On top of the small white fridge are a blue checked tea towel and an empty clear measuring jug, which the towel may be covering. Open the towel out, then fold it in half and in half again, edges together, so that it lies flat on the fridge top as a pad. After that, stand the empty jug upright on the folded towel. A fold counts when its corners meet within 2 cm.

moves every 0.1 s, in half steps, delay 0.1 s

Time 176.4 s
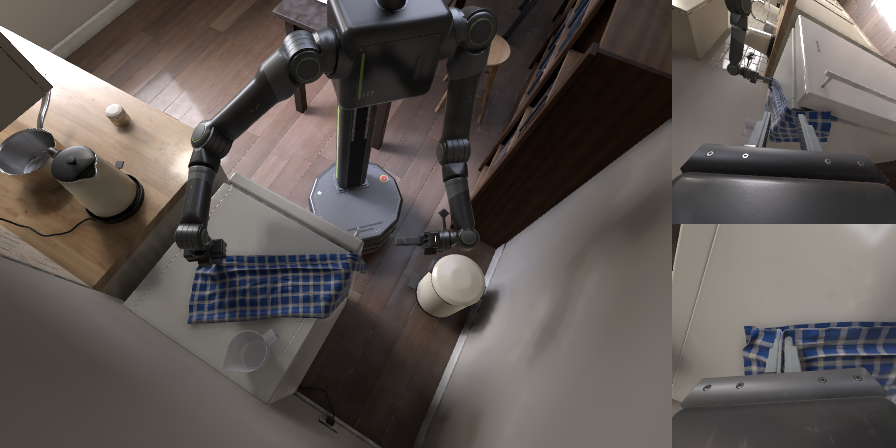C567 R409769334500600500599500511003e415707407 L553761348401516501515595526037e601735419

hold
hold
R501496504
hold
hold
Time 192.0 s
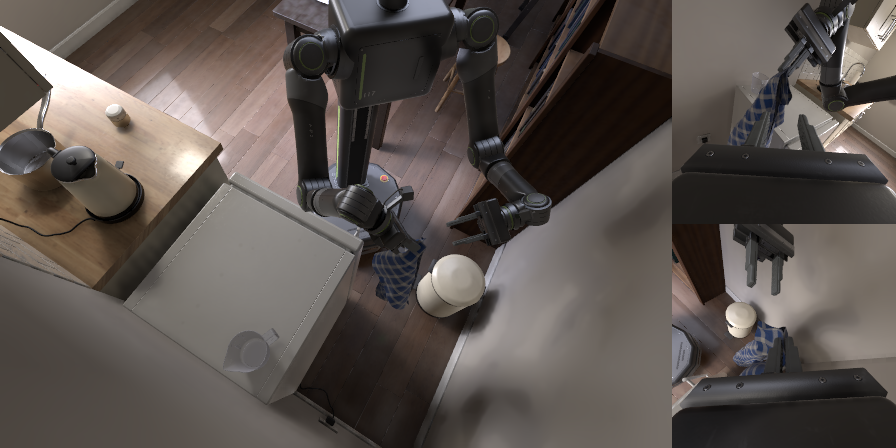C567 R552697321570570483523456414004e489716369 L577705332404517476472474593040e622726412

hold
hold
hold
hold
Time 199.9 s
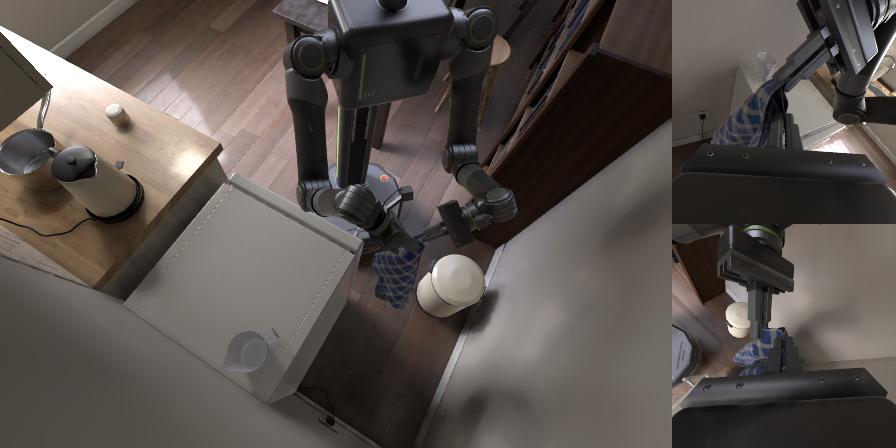C567 R552697321570570483523456414004e489716369 L554706329411538473459465584003e600725406

hold
hold
hold
hold
hold
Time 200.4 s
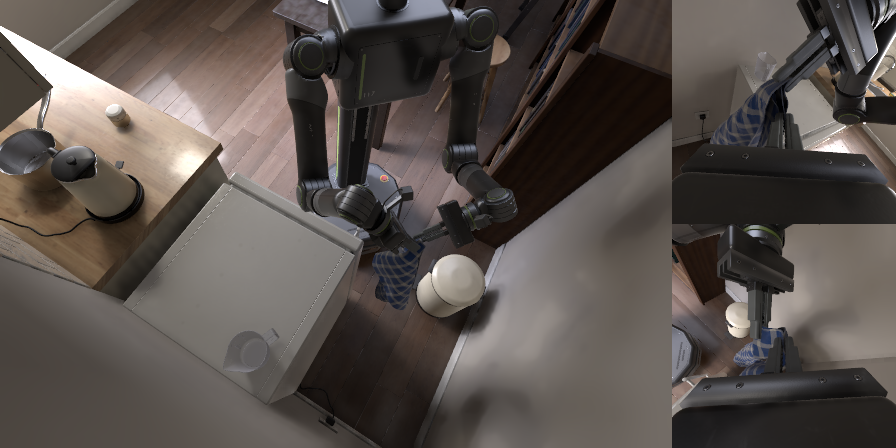C567 R552697321570570483523456414004e489716369 L554706329411538473459465584003e600725406

hold
hold
hold
hold
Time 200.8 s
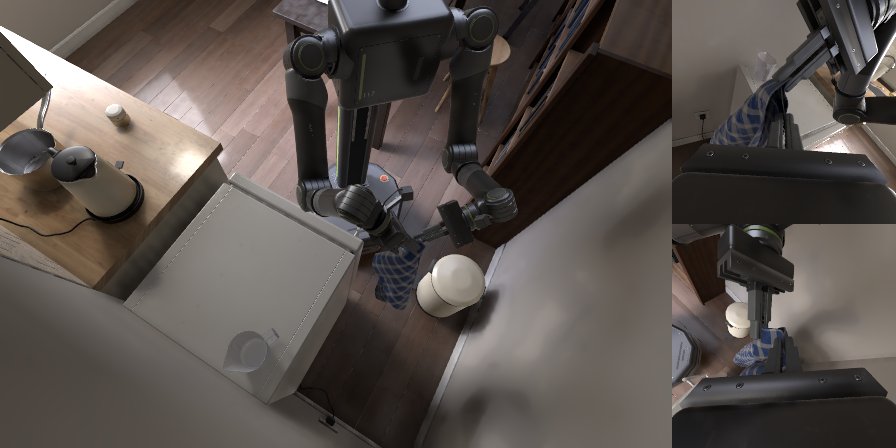C567 R552697321570570483523456414004e489716369 L554706329411538473459465584003e600725406

hold
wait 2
L499498504498500500521
hold
hold
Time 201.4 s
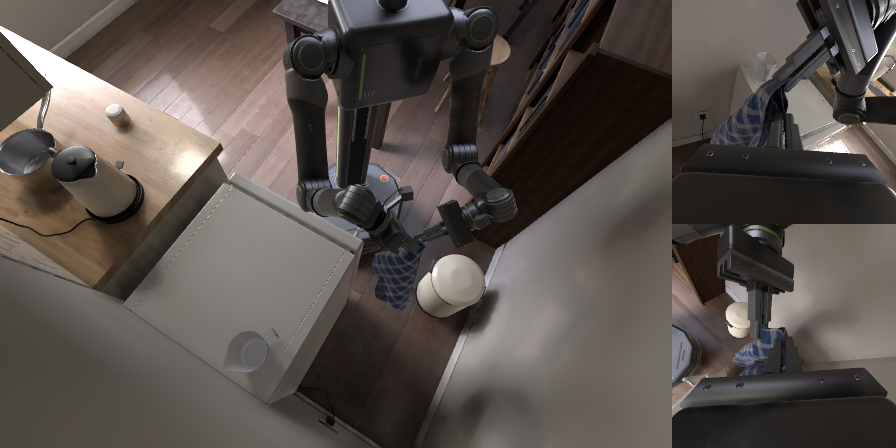C567 R552697321570570483523456414004e489716369 L554706329411538473459465585003e600725406

hold
hold
hold
hold
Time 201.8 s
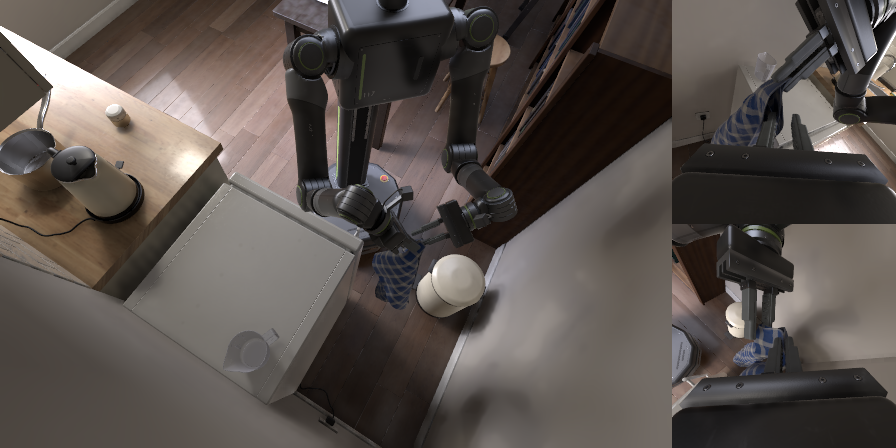C567 R552697321570570483523456414004e489716369 L554706329411538473459465585024e600725406

L502498502
L507496505
L521490509
L530484513503500496500
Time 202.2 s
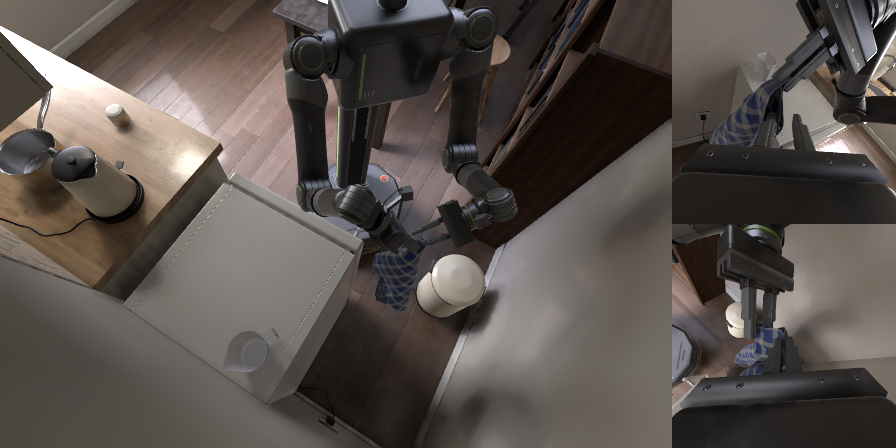C567 R552697321570569483523456414004e489716369 L555706329411538473459465585024e602725406

L536478514504500486500
L534476513505500481500
L527478510507500479500
L515486506497504481500
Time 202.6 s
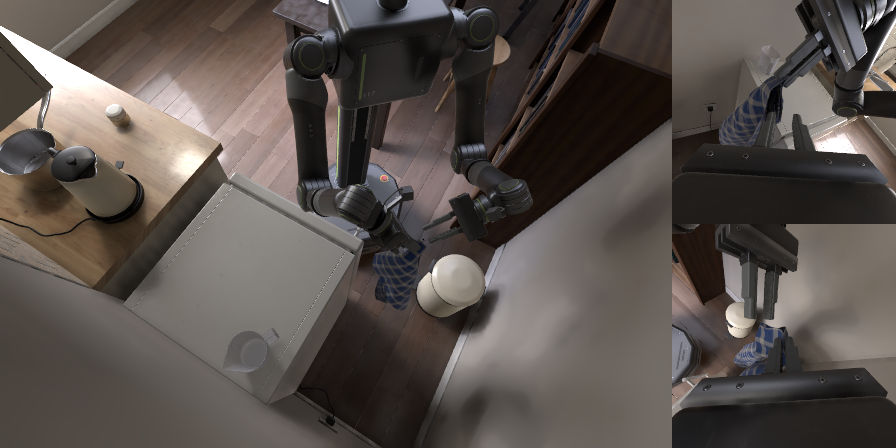C567 R552697321570570483523455414004e489716369 L562702331415546474456467583024e607722404

L505492505476516484500
L501498504454530483500
L502498502434544480500
L502498502423552476500
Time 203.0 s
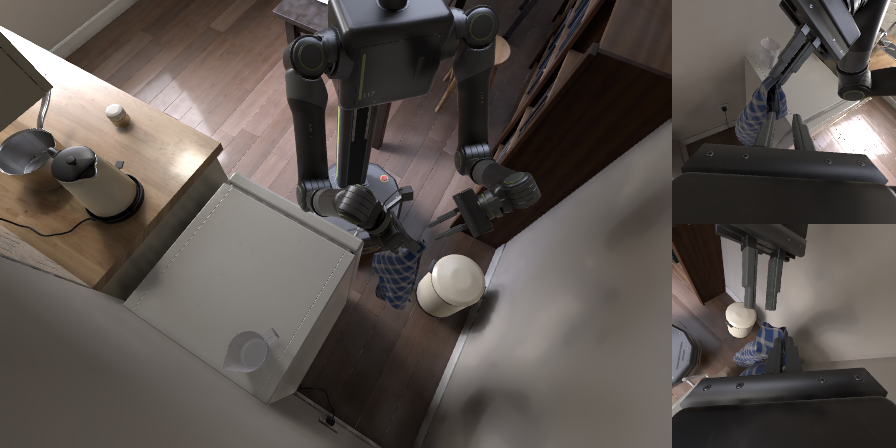C567 R552697321570570483523456414004e489716369 L564700332419553475463488592024e608719401

L499498504417554475500
L499498504415556475500
L499500504415556475500
L500498502415556475500
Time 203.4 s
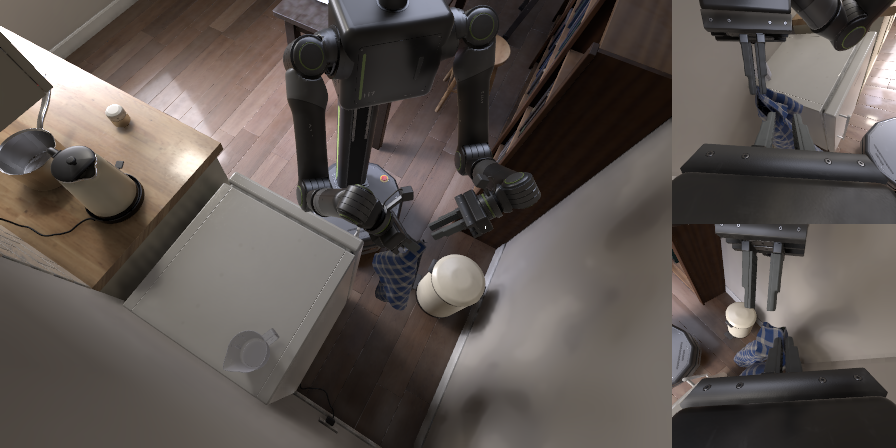C567 R552697321570570483523456414004e489716369 L564700332419553475512556582024e608719401

L500498502415556475500
L502498502415554475500
L501498504415554475500
L499498504415556473500
